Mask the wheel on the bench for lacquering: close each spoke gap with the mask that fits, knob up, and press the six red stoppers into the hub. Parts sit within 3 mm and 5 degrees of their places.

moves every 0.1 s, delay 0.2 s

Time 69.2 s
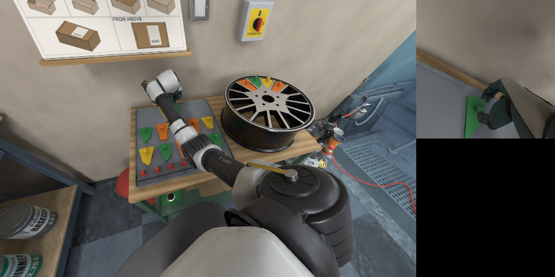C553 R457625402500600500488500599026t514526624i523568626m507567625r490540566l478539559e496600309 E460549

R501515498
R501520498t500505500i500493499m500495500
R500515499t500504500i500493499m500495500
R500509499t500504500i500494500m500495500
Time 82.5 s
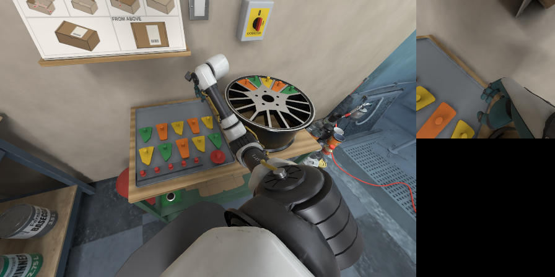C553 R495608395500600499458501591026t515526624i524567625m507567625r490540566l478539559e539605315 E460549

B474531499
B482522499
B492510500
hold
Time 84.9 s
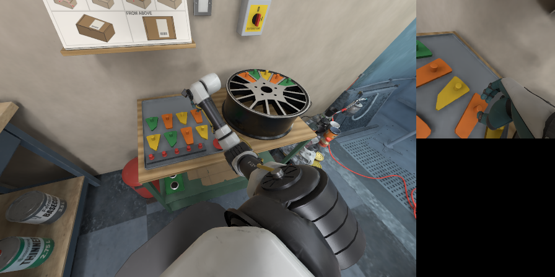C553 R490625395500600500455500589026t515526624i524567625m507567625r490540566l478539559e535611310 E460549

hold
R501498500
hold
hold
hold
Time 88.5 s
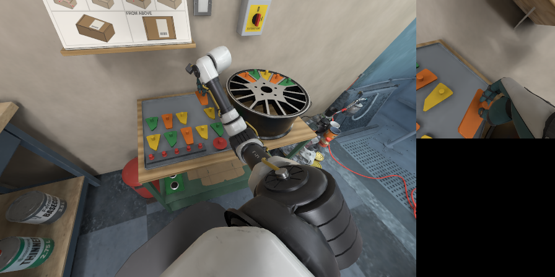C553 R499599398500600500463500593010t515534624i524560625m507558626r490540563l479538555e538601319 E460549

R551455509500518499500
R554461509500520499500
R557468509500521500500
R559473509500522500500
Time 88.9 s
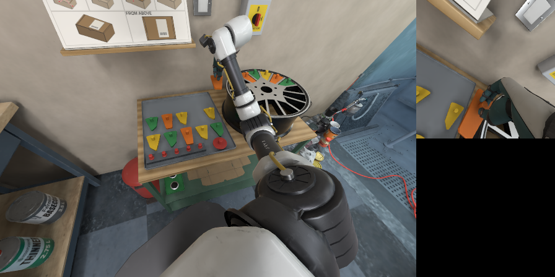C553 R517580402500600500484500599010t515534624i524560625m507558626r490540563l479538555e546589326 E460549

R560479507500524500500
R560483506500525499500
R560489504500525499500
R558493503500526499500
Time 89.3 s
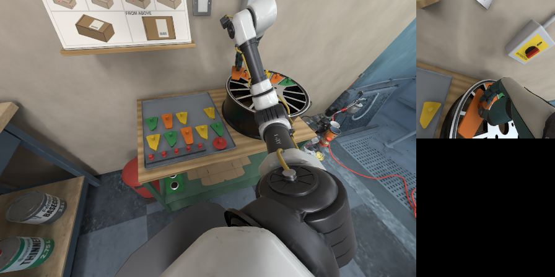C553 R543571406500600500519500598010t515534624i524560625m507558626r490540563l479538555e559578328 E460549

R558497502501527500500
R556499500501527500500
R556502498500528499500
R554504497500528499500
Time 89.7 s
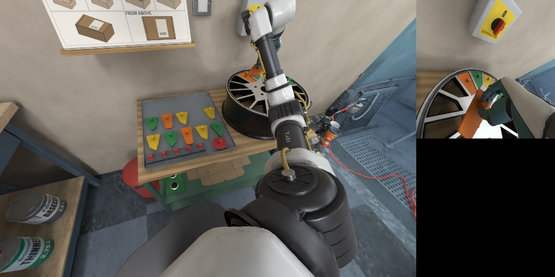C553 R566570408499600500552500585010t515534624i524560625m507558626r490540563l479538555e569573326 E460549

R551507496500528499500
R550509494500529499500
R548511491500529500500
R546512489500529500500
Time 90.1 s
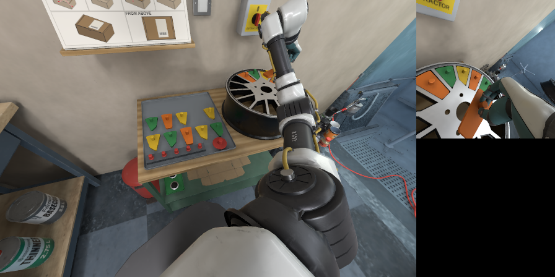C553 R584572407500600500577500563010t515534624i524560625m507558626r490540563l479538555e571570325 E460549

R544513487500530499500
R541514486500530499500
R537515484500529499500
R534517482500529500500
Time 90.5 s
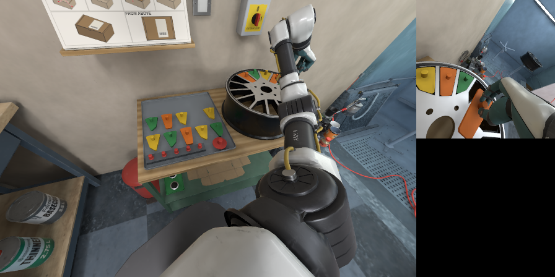C553 R604578403500600500597500523010t515534624i524560625m507558626r490540563l479538555e570568326 E460549

R528518482500525500500
R521519484500520499500
R511518489500512499500
R504518493
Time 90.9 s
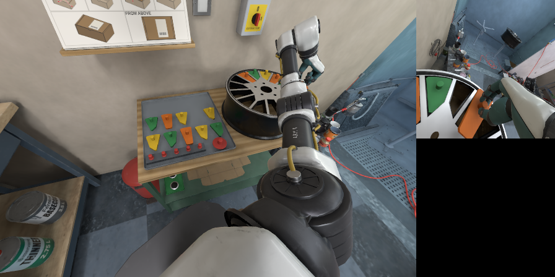C553 R616586398500600500599500489010t515534624i524560625m507558626r490540563l479538555e569566327 E460549

R500511496
hold
hold
R498498497
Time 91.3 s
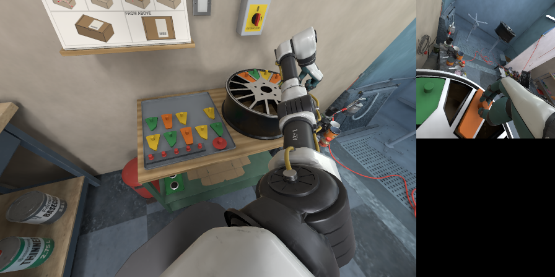C553 R617591397500600500599500484010t515534624i524560625m507558626r490540563l479538555e571568326 E460549

hold
R498499497
R497501497
R496502497
R497503497
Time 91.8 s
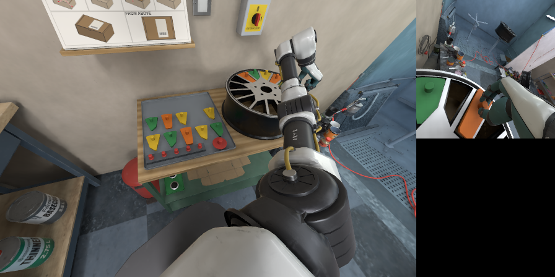C553 R617591397500600500599500485010t515534624i524560625m507558626r490540563l479538555e571569326 E460549

R499503497
R500503496
R500502496
R500502496
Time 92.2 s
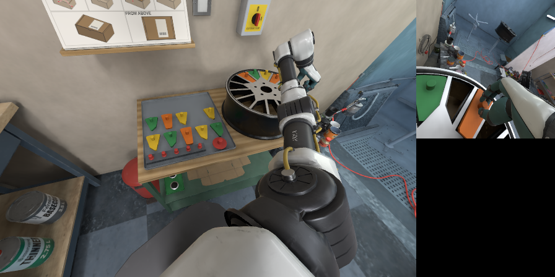C553 R616593397500600500599500485010t515534624i524560625m507558626r490540563l479538555e572570325 E460549

R499503497
R499505497
R499505497
hold
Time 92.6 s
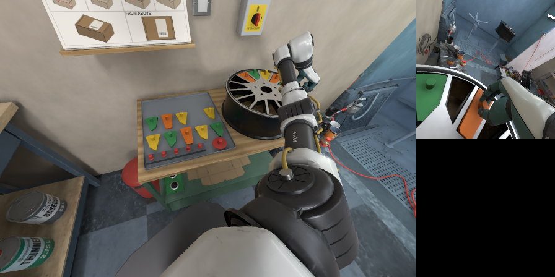C553 R616595397500600500599500485010t515534624i524560625m507558626r490540563l479538555e572570325 E460549

hold
hold
hold
hold
R499498495
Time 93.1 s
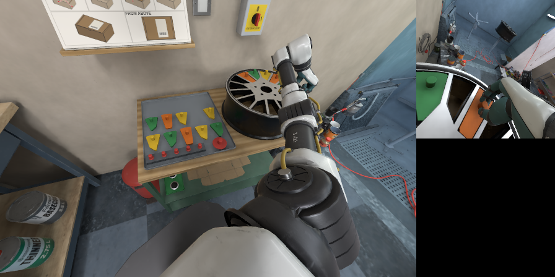C553 R616597397500600500599500485010t515534624i524560625m507558626r490540563l479538555e573571324 E460549

hold
hold
hold
Rt500504499i500498499m500498499
Rt500499500i500499500m500499500
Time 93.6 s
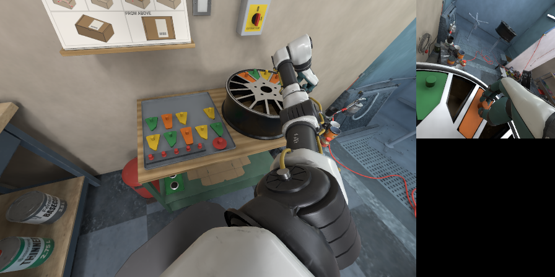C553 R616597397500600500599500485010t516534625i524560625m507558626r490540563l479538555e574571323 E460549

Rt500498500i500502500m500502500
Rt500496500i500504500m500504500
Rt500492500i500509500m500510500r500500501l500500501
Rt500494500m500508500r500500502l500501503
Ri500503500
Rt499499500r500500502l500500502
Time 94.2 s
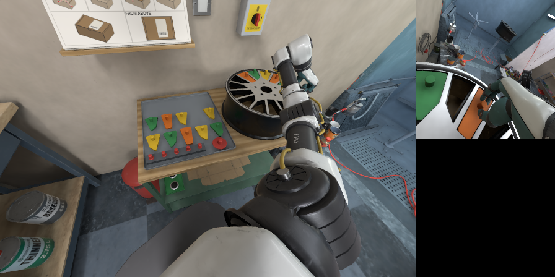C553 R616597396500600500599500485019t516530625i524564625m507563626r490540563l479538555e574571324 E460549

Rl500500502
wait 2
R499497497l500501501
R499492497
R499484497
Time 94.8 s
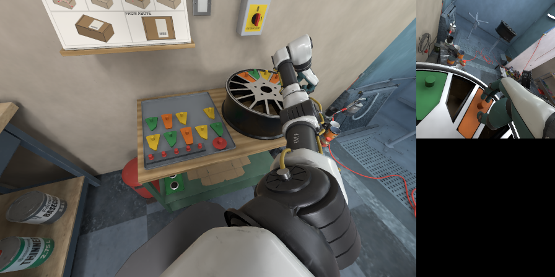C553 R616597397500600500599500485027t515526625i524568626m507568626r490540566l479538559e574571323 E460549

R496476499500497500500
R490471504500492500500
R481471510500484500500
R471476513501477500500
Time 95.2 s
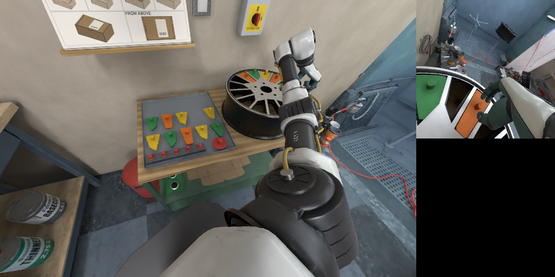C553 R615589397500600499599500489027t515526625i524568626m507568626r490540566l478539559e571569326 E460549

R464481513501473500500
R460485511500471500500
R457487511500471500500
R455490509500471500500
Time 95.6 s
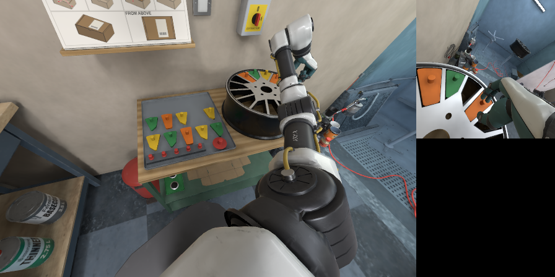C553 R604582403500600500598500517027t515526625i524568626m507568626r490540566l478539559e571569325 E460549

R453492507500472501500
R451494505500472501500
R447495503500472501500
R445497502500473500500
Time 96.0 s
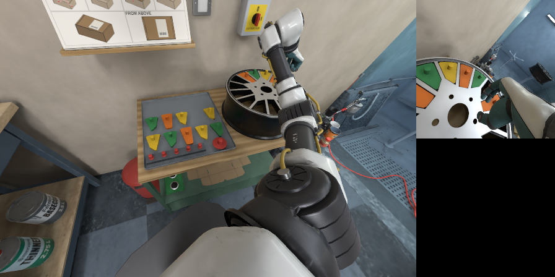C553 R587579407500600499585500553027t515526625i524568626m507568626r490540566l478539559e573572324 E460549

R444499500500474501500
R441501499500475501500
R440503496501476501500
R438505494501477501500
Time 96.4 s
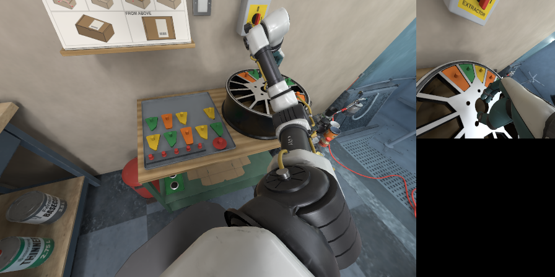C553 R562579408500600499557500582027t515526625i524568626m507568626r490540566l478539559e569577324 E460549

R438506492500479500500
R436508491500482500500
R436510490500484500500
R436512488500486500500
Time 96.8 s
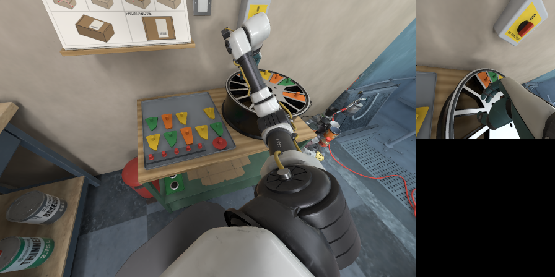C553 R541581406500600500533500594027t515526625i524568626m507568626r490540566l478539559e560583326 E460549

R436514486500488500500
R437515485500490501500
R438517484500492501500
R438518483500494500500
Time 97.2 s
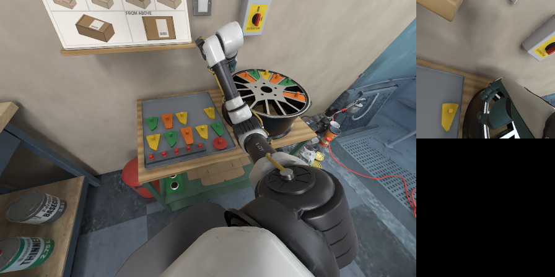C553 R513588401500600500514500599027t515526625i524568626m507568626r490540566l478539559e535595324 E460549

R438519483
R439520482
R439522482500501500500
R440523481500503500500
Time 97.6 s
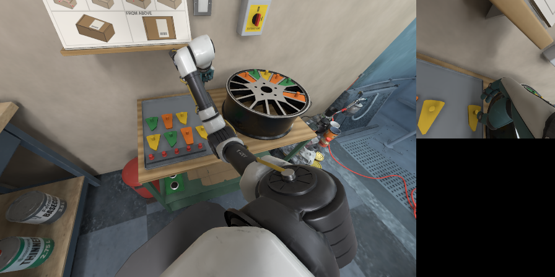C553 R492595395500600500509500600027t515526625i524568626m507568626r490540566l478539559e518600319 E460549

R441523481500505500500
R442524481500507501500
R441526481500509501500
R443527482500511500500
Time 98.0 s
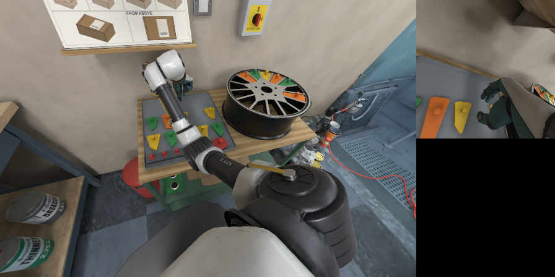C553 R466606388500600500515500599027t515526625i524568626m507568626r490540566l478539559e494602305 E460549

R445527483500513500500
R447527484501514500500
R453524485501514500500
R460521487500513500500
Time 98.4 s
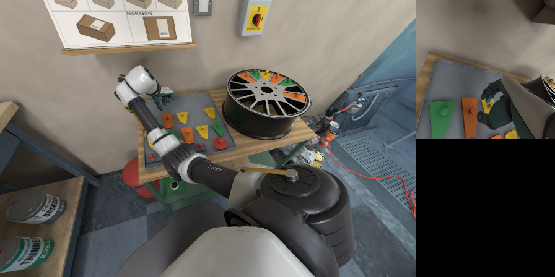C553 R447615382500600499529501596027t515526625i524568626m507568626r490540566l478539559e483599298 E460549

R470516491500511501500
R480512494500508501500
R489506496500505500500
R495502497
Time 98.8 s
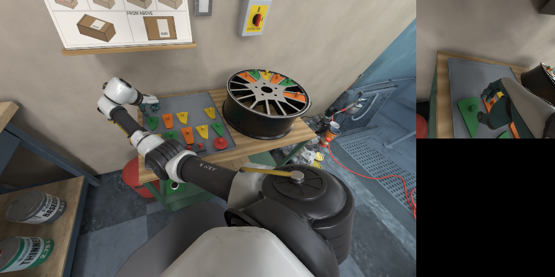C553 R432624378500600500545500589027t515526625i524568626m507568626r490540566l478539559e474589296 E460549

hold
hold
hold
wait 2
R501498500
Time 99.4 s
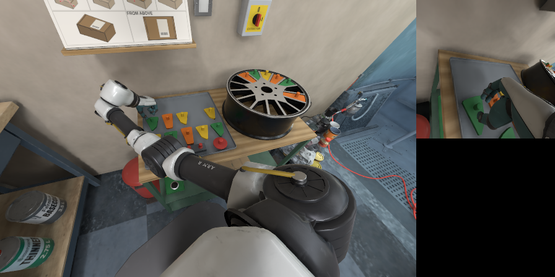C553 R431625377500600499547500588027t515526625i524568626m507568626r490540566l478539559e473587296 E460549

hold
R501498500
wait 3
R500506499t500506500i500494500m499494500
R500515499501500501500
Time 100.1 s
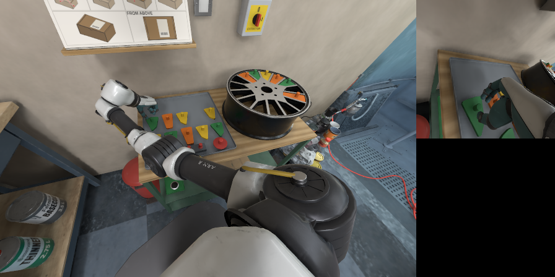C553 R431625378500600499547500588027t515526625i524568626m507568626r490540566l478539559e473587296 E460549

R500519499t500506500i500494500m500494500
R500515499t500506500i500494500m500494500
R500508499t500505500i500494500m500494500
Ri500494499m500493499
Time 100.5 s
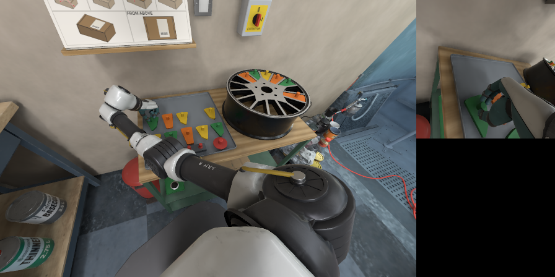C553 R431631378500600500547500588015t515532625i524561626m506562626r490540566l478539559e474589296 E460549

R500501498t500504498i499498499m500497498
Rt501509497i499497499m500497498r500501499l501500499
Rt501514495i498496498m500495497r500500497l501500497
Ri499495498
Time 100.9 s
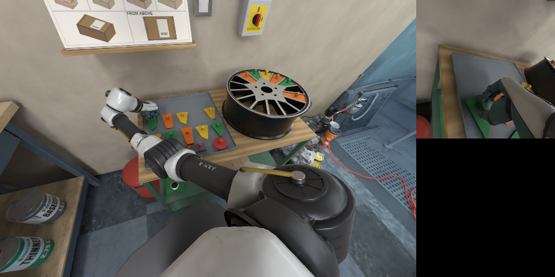C553 R431633378500600500547500588010t515533625i524558625m506558626r490540566l478539559e474589296 E460549

Rr500500497l501500497
Ri499494498m499496498
Rl501499499
Rl501499499
hold
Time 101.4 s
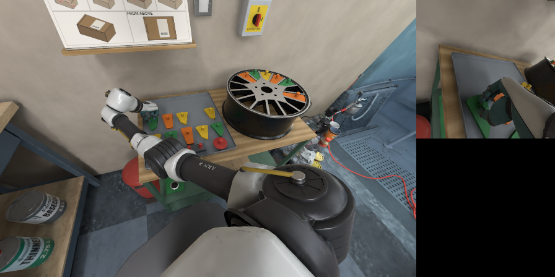C553 R431633378500600500547500588009t515535624i524558625m506559625r491540562l480538555e474589296 E460549

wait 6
R501488499
R502477499
R507467500500498500500
R515464501500496500500
R529467503500492500500
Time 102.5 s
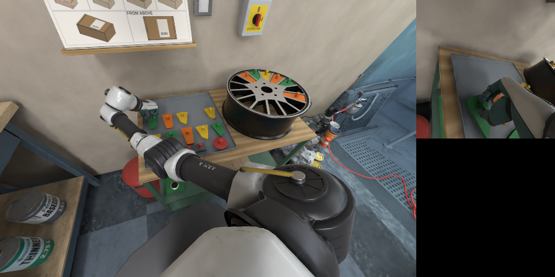C553 R431628378499600500546500589009t515535624i524558625m506559625r491540562l480538555e474589296 E460549

R541472506500488500500
R550475508500485499500
R554474508500484499500
R556472509500483500500
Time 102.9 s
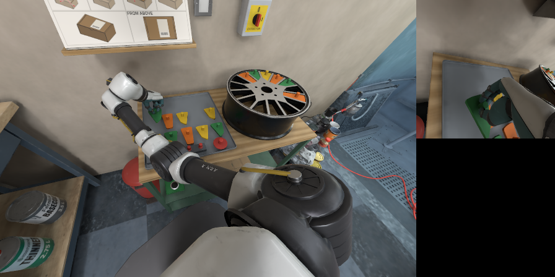C553 R441618380499600500538500593009t515535624i524558625m506559625r491540562l480538555e478595296 E460549

R557471510500483500500
R556469511500483500500
R555469511500483499500
R554468511500484499500
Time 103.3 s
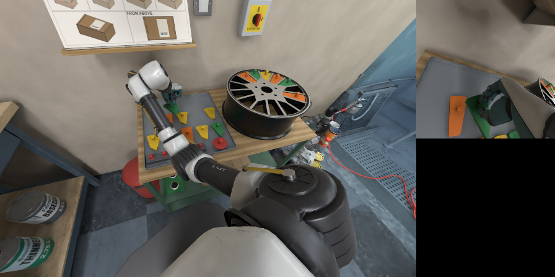C553 R465607384499600500513500599009t515535624i524558625m506559625r491540562l480538555e495604304 E460549

R553468511500484500500
R551468512500485500500
R550470513500485500500
R548471514500486500500
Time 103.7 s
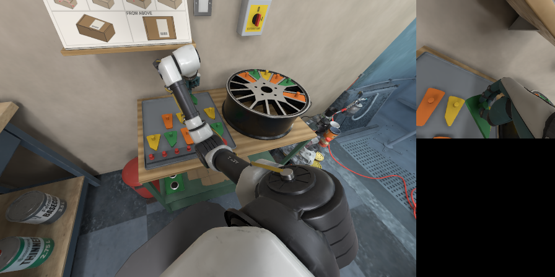C553 R483597389500600500494500600009t515535624i524558625m506559625r491540562l480538555e510603313 E460549

R548472514500486500500
R548473515500485501500
R549475517500485501500
R552479520500485501500
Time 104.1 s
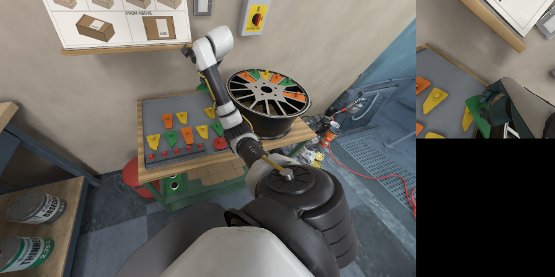C553 R505585395501600500472501596009t515535624i524558625m506559625r491540562l480538555e543592325 E460549

R553485523500484500500
R553495526501484500500
R549506526501485501500
R541518523500488501500
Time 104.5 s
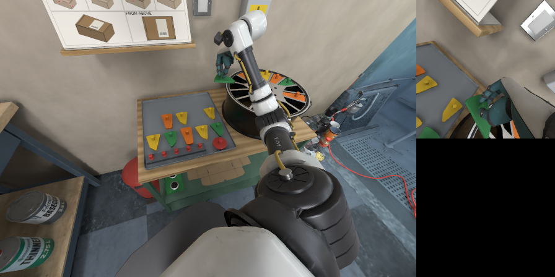C553 R522579403501600499455501589009t515535624i524558625m506559625r491540562l480538555e561581326 E460549

R530525518500491500500
R516527510501495500500
R506523503
R501513498
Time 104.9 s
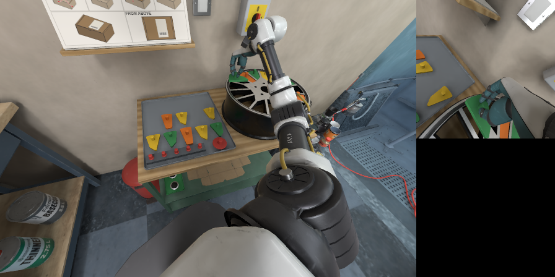C553 R540586413500600499439501580009t514535624i524558625m506559625r491540562l480538555e569575325 E460549

hold
hold
hold
hold
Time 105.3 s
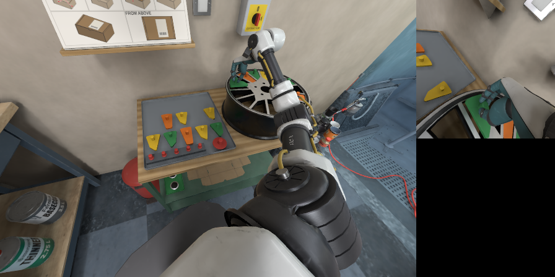C553 R540592414500600500439500579009t514535624i524558625m506559625r491540562l480538555e571575324 E460549

hold
R499498498
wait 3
R500499497
R501500497
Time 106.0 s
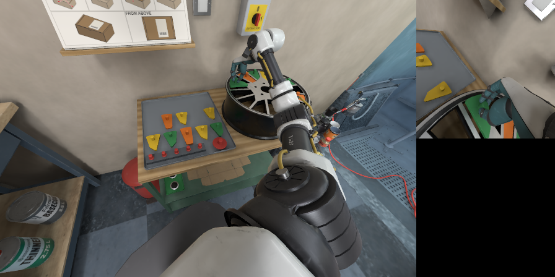C553 R540592414500600500439500579009t514535624i524558625m506559625r491540562l480538555e571576324 E460549

R502501497
R501501498500500500500
R500502499
R499503499
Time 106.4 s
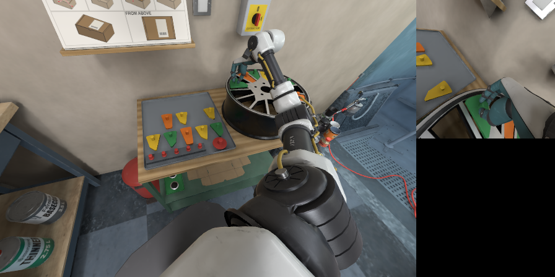C553 R541593413500600500439500579009t514535624i524558625m506559625r491540562l480538555e572575323 E460549

R499503498
R500503498
R500503498
R500504498
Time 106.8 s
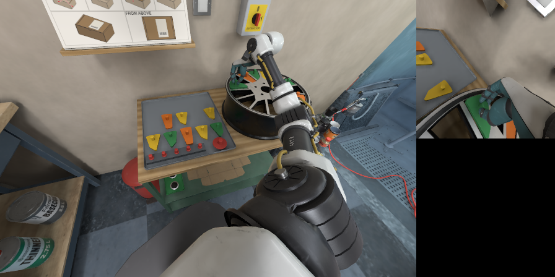C553 R540594413500600500439500579009t514535624i524558625m506559625r491540562l480538555e572576323 E460549

R500503498
R500501498
hold
hold
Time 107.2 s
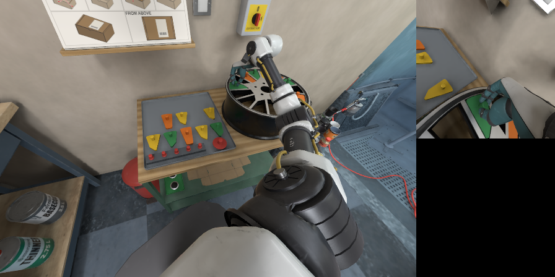C553 R540597413500600500439500579009t514535624i524558625m506559625r491540562l480538555e573577322 E460549

hold
Rt501506498i499497499m500498499l500500499
Rt500499500i500499500m500499500l500500499
Rt500498500i500502500m500502500l500500501
Rt500496500i500504500m500504500l500500501
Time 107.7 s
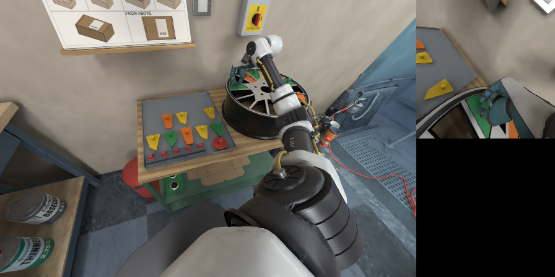C553 R540597413500600500439500579009t514535624i524558625m506559625r491540562l480538555e573577322 E460549

Rt500493500i500509500m500509500r500500501l500500501
Ri500508500m500507500r500500502l500500503
Rt501496500i500505500
R500497498r500500502l500501503
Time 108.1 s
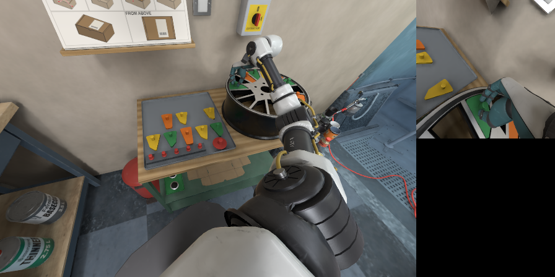C553 R540597413500600500439500579022t514528624i524564625m506565625r491540562l479538556e573577322 E460549

Rr500500502
hold
R500492498r500500502l500500501
R500482498
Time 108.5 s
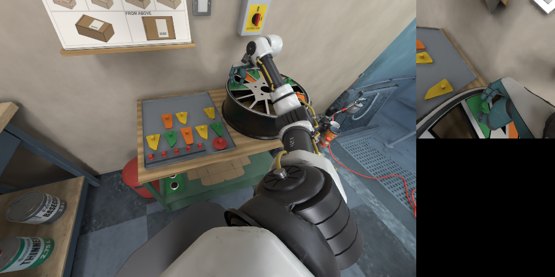C553 R540596413500600500439500579027t515526624i524567625m506568625r491540564l479539559e573577322 E460549

R494473495
R484467490
R471470481500499500500
R459480472500498500500
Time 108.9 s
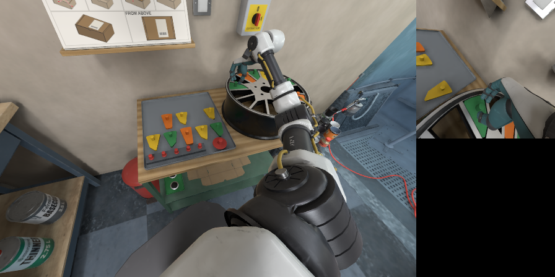C553 R540591413500600500439500579027t515526624i524567625m506568625r491540566l479539560e572575323 E460549

R452495464500497499500
R452507460500496500500
R455518458499496500500
R461526458499496500500
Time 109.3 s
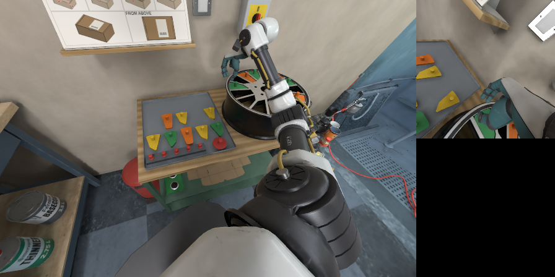C553 R524584402501600500437500578027t515526624i524567625m506568625r491540566l479539560e570579323 E460549

R465533458499495500500
R470539458500495501500
R474544459500495501500
R479547461500496501500
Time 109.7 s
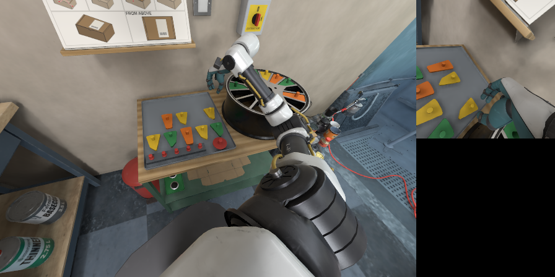C553 R510593388501600500433501574027t515526624i524567625m506568625r491540566l479539560e573584319 E460549

R483547465500496500500
R487545470500497500500
R490537477500497500500
R494529483
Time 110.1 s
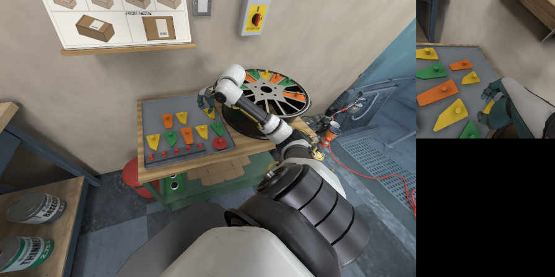C553 R502612373500600500429500570027t515526624i524567625m506568625r491540566l479539560e578593310 E460549

R496517490
hold
R499500498
hold
